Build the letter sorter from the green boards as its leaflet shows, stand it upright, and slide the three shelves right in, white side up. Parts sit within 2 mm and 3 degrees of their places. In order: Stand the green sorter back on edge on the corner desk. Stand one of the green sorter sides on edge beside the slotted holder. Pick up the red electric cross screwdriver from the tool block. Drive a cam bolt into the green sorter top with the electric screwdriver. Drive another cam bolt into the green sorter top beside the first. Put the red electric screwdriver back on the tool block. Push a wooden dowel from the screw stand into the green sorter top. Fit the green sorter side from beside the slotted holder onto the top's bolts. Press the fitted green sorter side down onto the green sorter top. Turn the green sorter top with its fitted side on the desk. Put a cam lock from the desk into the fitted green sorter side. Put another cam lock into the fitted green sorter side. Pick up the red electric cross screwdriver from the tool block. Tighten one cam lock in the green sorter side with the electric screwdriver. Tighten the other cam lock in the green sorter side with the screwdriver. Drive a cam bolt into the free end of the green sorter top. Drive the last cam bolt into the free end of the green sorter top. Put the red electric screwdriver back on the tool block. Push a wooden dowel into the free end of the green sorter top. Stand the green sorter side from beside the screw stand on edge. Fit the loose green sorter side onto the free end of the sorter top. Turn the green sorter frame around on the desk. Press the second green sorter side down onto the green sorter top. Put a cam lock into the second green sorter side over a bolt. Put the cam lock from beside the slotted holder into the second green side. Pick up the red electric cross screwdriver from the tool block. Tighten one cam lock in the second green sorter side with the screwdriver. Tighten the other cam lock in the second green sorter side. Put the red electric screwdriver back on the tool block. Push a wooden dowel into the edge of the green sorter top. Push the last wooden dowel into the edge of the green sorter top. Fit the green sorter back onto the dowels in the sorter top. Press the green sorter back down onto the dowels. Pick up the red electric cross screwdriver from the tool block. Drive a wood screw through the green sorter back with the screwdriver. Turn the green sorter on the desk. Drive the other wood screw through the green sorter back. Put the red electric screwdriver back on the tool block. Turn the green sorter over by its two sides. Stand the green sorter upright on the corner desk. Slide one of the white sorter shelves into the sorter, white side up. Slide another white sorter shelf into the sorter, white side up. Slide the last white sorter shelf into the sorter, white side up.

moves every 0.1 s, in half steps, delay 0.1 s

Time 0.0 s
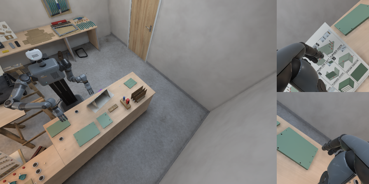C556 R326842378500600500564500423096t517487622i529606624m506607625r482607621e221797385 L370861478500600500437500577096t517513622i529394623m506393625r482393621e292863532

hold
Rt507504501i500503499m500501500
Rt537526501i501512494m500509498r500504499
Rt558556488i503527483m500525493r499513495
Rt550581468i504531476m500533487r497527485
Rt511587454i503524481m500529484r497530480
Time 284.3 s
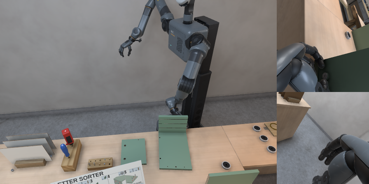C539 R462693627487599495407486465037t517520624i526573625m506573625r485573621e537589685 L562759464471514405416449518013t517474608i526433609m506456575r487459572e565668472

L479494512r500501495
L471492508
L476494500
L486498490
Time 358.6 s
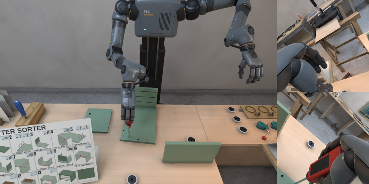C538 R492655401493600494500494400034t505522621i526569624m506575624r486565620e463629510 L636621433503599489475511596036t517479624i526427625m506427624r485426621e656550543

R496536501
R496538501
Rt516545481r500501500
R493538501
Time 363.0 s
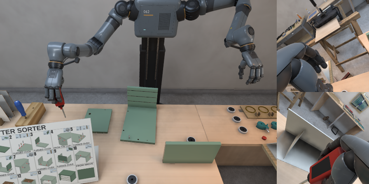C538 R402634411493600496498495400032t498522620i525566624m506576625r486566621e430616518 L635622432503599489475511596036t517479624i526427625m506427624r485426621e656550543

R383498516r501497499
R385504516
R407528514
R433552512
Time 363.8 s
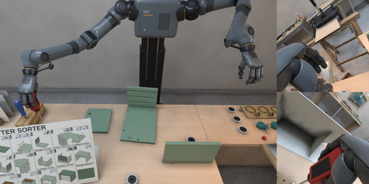C538 R373646415493600495498495400032t498522620i525566624m506576625r486566621e425606514 L635622432503599490475511596036t517479624i526427625m506427624r485426621e656550543

hold
hold
R503506500493498498500
R506514501491496495500
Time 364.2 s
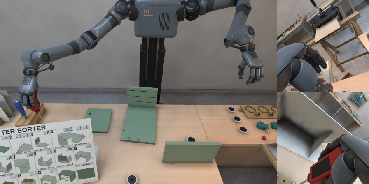C538 R373646414493600494498494400032t498522620i525566624m506576625r486566621e425606514 L635622432503599489475511596036t517479624i526427625m506427624r485426621e656550543

R506518501
R503516500497500500500
R503508500
hold
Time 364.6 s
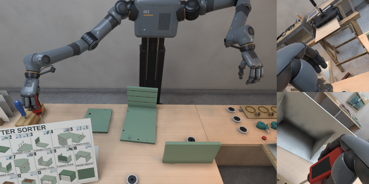C538 R374650414495599490499490400032t498522620i525566624m506576625r486566621e426608515 L635622432503599490475511596036t517479624i526427625m506427624r485426621e656550543

hold
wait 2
R501498504
R502500506
R502502503t516543484i498476490m500483494r501496499
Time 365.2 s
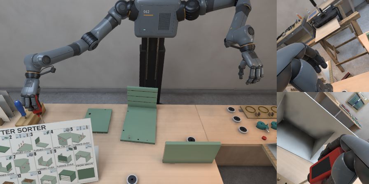C538 R374651415495599490499490400032t498522620i525566624m506576625r486566621e426609516 L635622432503599490475511596036t517479624i526427625m506427624r485426621e656550543

R501504502
R500506500
R500506500
R501506502
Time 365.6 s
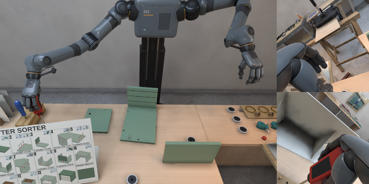C538 R374652415495599490499490400032t497522620i525566624m506576624r486566621e426609516 L635622432503599489475511596036t517479624i526427625m506427624r485426621e656550543

R501496502
hold
hold
hold
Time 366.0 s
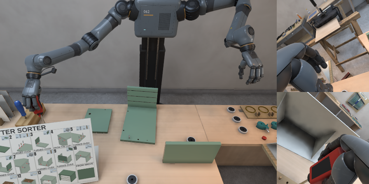C538 R374652415495599490499490400032t497522620i525566624m506576624r486566621e426609516 L635622432503599490475511596036t517479624i526427625m506427624r485426621e656550543

hold
hold
R500502500
R500506500
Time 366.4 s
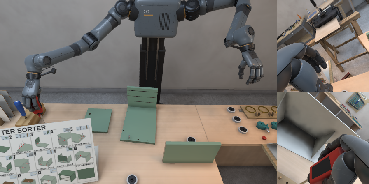C538 R374652415495599490499490400032t497522620i525566624m506576624r486566621e426609516 L635622432503599489475511596036t517479624i526427625m506427624r485426621e656550543

R501506502
R501508502
hold
hold
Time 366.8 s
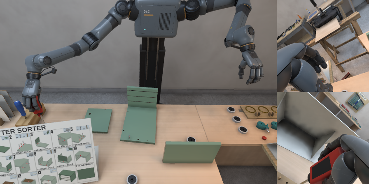C538 R374652415495599490499490401032t497522620i525566624m506576624r486566621e426609516 L636622432503599489475511596036t517479624i526427625m506427624r485426621e656550543

hold
hold
hold
R501502502
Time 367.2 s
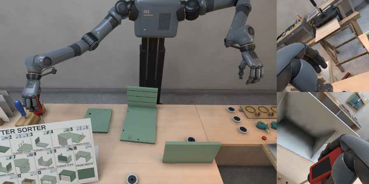C538 R374652415495599490499490401032t497523620i525566624m506576624r486566621e426609516 L635622432503599489475511596036t517479624i526427625m506427624r485426621e656550543

R500494500
R500482500
R499466498
R500454500
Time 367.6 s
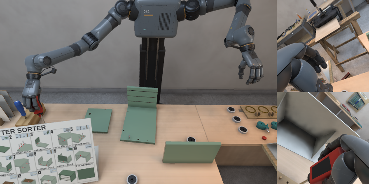C538 R374650415495599490499490400032t497522620i525566624m506576624r486566621e426609516 L635622432503599490475511596036t517479624i526427625m506427624r485426621e656550543

R501446502
R501446502
R500466500
R500488500
